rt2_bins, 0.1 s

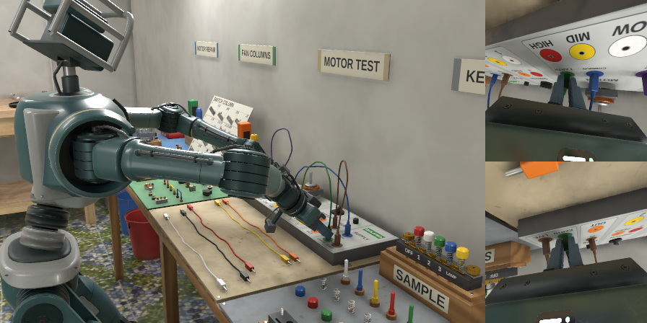R 600 -220 57, 71 1 -71, -1 100 0, 11. L 657 26 58, 61 -35 -71, 50 86 1, 11. Base. Camera -63 -1224 572, 38 89 -26, 92 -40 -1

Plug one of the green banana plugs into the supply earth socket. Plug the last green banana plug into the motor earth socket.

0 128 128 127 128 128 128 205 128 129 128 128 129 128 205 128 128 128
